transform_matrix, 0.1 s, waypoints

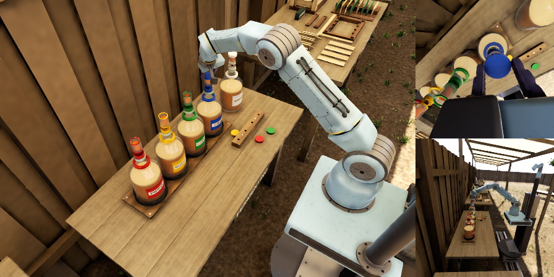R 737 -150 345, 30 -15 -94, -41 -91 1, 44. Base. Camera 146 667 1050, 39 -55 -74, -83 -56 -3
matrix: 0.859 -0.412 0.304 0.737 -0.385 -0.911 -0.149 -0.150 0.338 0.011 -0.941 0.345; gripper: 0.044
base: 0.000 0.000 0.000

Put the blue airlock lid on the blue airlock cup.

matrix: 0.857 -0.412 0.310 0.737 -0.386 -0.911 -0.142 -0.150 0.341 0.002 -0.940 0.346; gripper: 0.056
